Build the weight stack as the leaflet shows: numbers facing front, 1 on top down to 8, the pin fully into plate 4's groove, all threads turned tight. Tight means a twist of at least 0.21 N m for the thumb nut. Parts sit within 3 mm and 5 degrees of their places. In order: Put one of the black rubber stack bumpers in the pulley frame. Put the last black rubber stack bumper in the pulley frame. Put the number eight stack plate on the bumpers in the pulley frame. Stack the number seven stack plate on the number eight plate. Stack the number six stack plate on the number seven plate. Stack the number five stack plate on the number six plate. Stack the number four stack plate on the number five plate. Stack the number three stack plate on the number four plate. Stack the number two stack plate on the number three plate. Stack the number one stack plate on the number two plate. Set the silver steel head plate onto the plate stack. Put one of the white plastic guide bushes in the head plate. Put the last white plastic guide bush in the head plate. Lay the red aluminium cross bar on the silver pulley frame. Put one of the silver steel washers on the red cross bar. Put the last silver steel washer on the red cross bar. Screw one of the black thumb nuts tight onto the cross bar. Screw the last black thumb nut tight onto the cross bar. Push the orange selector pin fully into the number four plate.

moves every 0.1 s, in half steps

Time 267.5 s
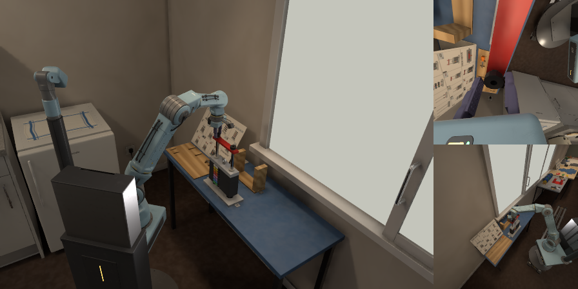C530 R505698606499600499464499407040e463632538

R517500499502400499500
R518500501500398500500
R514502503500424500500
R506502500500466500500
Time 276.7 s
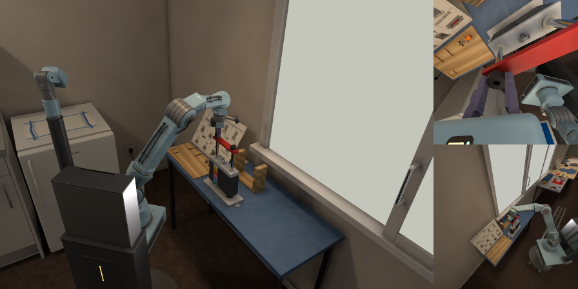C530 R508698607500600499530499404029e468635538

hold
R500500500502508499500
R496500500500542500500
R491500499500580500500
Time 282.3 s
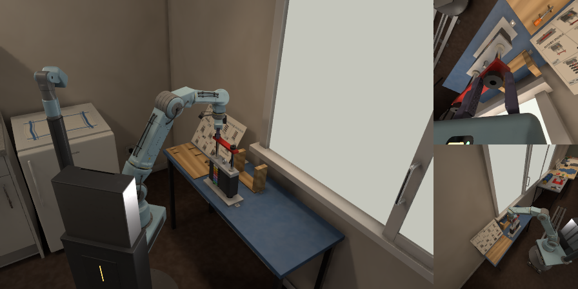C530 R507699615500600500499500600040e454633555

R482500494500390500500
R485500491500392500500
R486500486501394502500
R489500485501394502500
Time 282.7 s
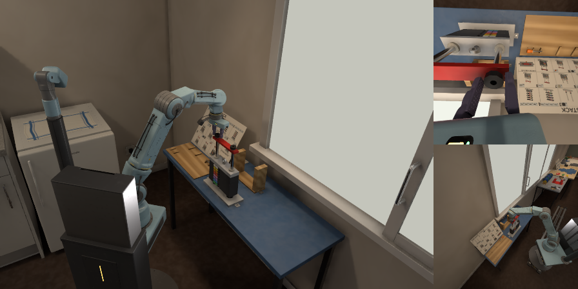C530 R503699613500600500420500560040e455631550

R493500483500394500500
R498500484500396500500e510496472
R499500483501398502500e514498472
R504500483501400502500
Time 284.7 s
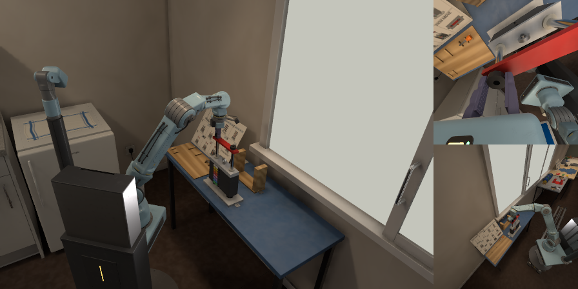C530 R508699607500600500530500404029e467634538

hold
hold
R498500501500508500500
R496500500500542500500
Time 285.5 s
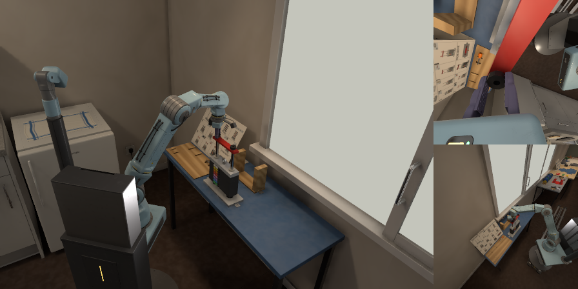C530 R506699607500600500461500408028e462632540

R490500508500602500500
R491500510499602498500
R494500511499604498500
R496500512497602499500e492500516
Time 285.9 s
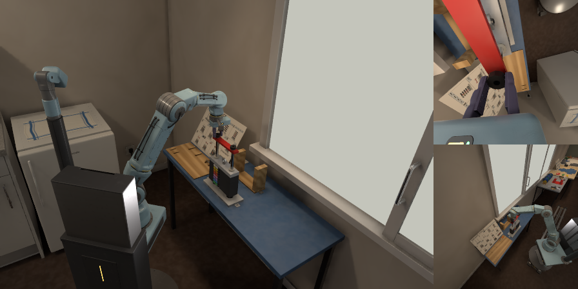C530 R504699608500600500412500452028e458630544

R499500513497602499500
R502500514497604499500
R504500514498606501500
R507500512498606501500
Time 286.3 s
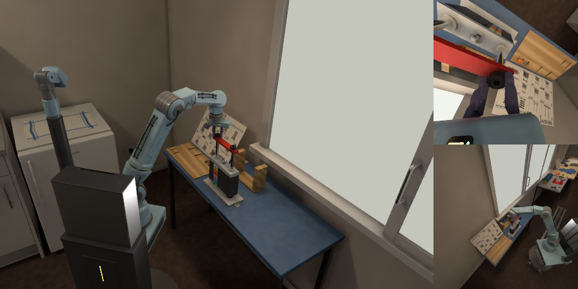C530 R504699611500600500407500537028e456631548

R509500511498606501500
R511500511498608501500
R514500507498608501500
R515500505498608501500
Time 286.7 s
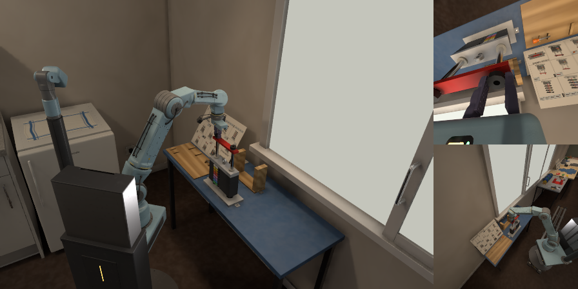C530 R506699613500600501461499592028e454632553

R516500502498610501500e500508515
R515500500497610499500e499508513
R516500496497614499500
R514500492498612501500
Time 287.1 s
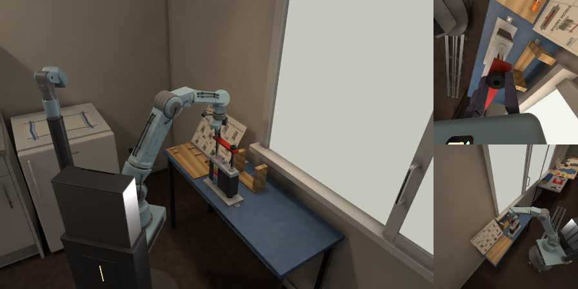C530 R508699613500600501532499595028e453633556

R511500491498614501500
R511500489498612501500
R507500486498612501500
R505500485498610501500
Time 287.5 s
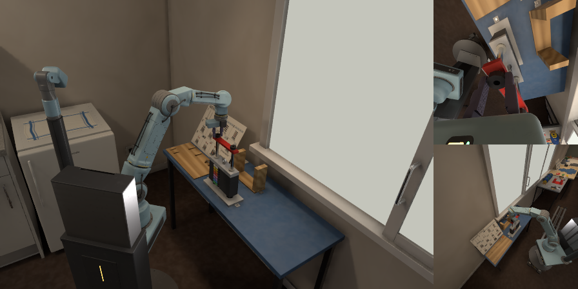C530 R511699611500600501596500528028e450633559

R501500487498608501500
R498500486498606501500
R495498487498606501500e485496506
R493498488498606501500
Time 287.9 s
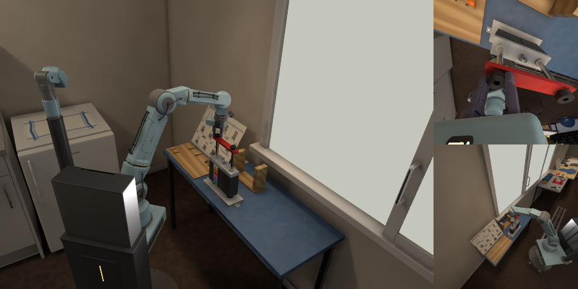C530 R510699608500600501587500450028e446632561

R494498490498592501500
R495498493498558501500
R497498497499530503500
R497498499499522503500
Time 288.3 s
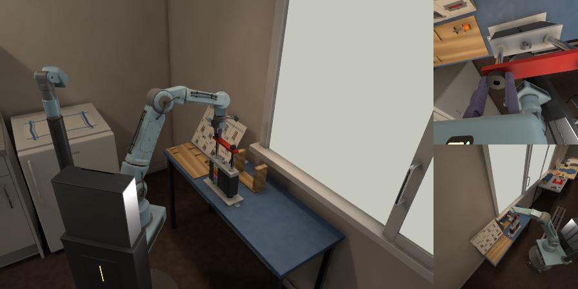C530 R509699607500600500554500416028e443632562

R497498499500520500500
R499498498500520500500
R499498498500520500500
R497498499500522500500
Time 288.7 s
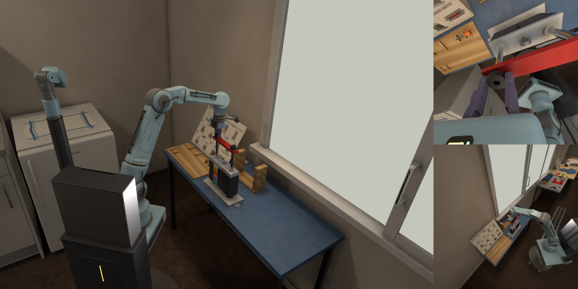C530 R509699607500600500541500409028e442632563

R499498498500518500500
R499498498500510500500
R500498500500506500500
hold
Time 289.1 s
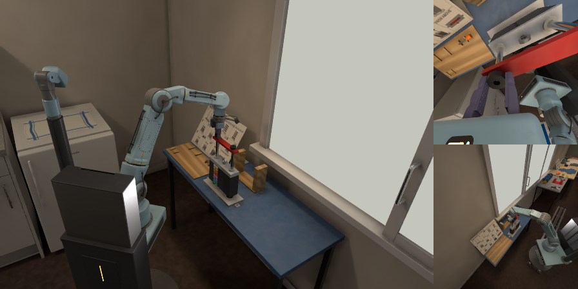C530 R508699607500600500532500405028e441632563

R500498500500504500500
R500500500500500500500
hold
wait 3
R502500495500500500511
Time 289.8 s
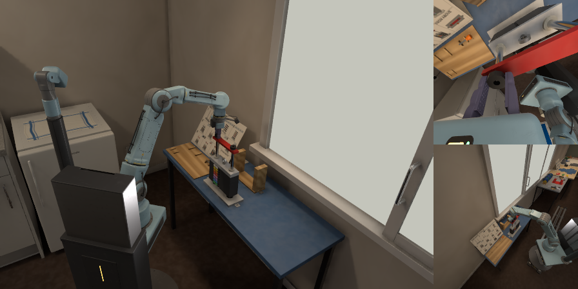C530 R508699607500600500532500405028e441632563

R505498491500492500500
R510498494500456500500
R512500504500418500500
R511502511500400500500
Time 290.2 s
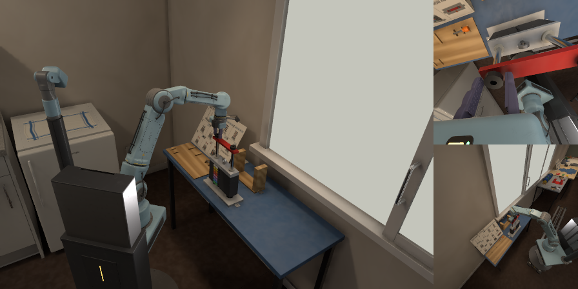C530 R510699606500600500552500415040e444632562

R510500513500396500500
R509500516500394500500
R505502517499396503500
R503500518498396501500
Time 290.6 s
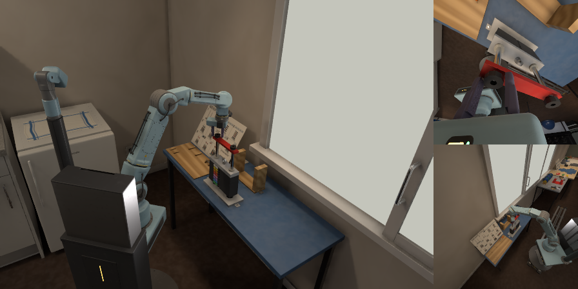C530 R512699609500600500599500485040e448633561

R499500518500394500500
R496500517501396502500
R493502514501396502500e519502488
R488502514500396500500e515500485
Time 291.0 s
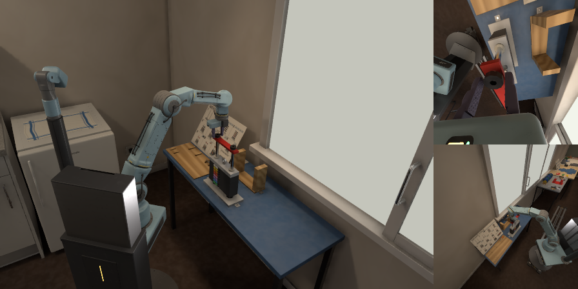C530 R511699613500600500580500560040e452634559

R487498510500402500500
R490500508500438500500
R497500503500478500500
hold
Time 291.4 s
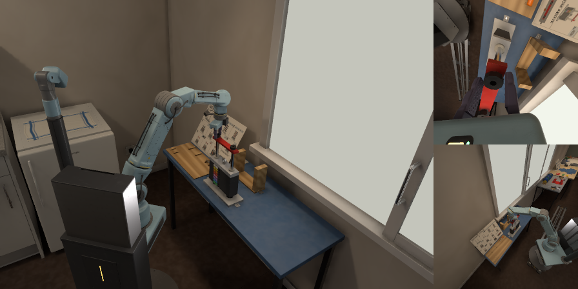C530 R509699614500600500545500590040e453634557

hold
R498502496500500500491
R496502491500500500460
hold
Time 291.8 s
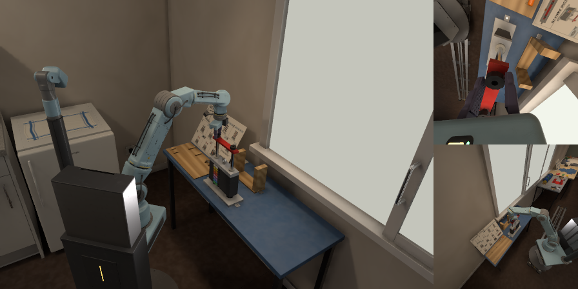C530 R509699614500600500544500590035e453633557

hold
hold
hold
hold
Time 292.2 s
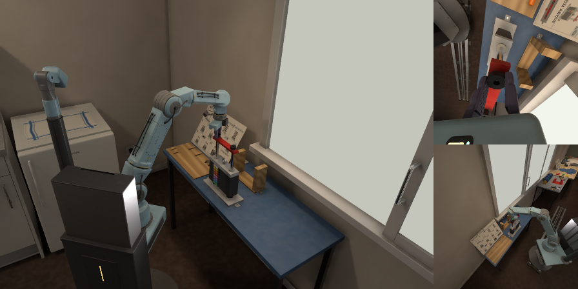C530 R509699613500600500544500590028e453633556

R500500500500502500500
R502500499500510500500
R502500499500518500500
R504500498500522500500
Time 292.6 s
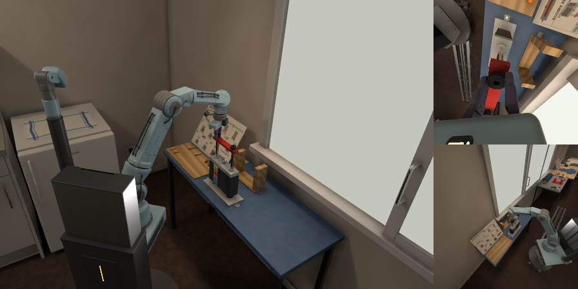C530 R509699613500600500550500587028e452633557

R504500498500522500500
R504500498500522500500
R504500498500522500500
R504500498500524500500
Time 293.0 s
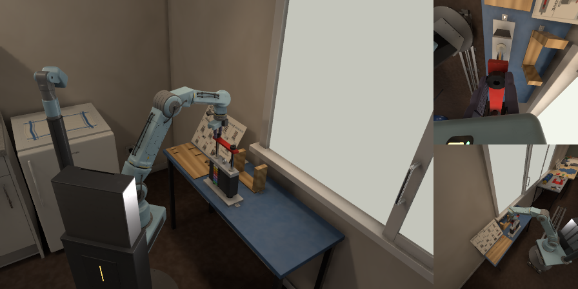C530 R509699613500600500562500579028e452633557

R504500498500524500500
R504500498500524500500
R504500498500524500500
R504500498500526500500
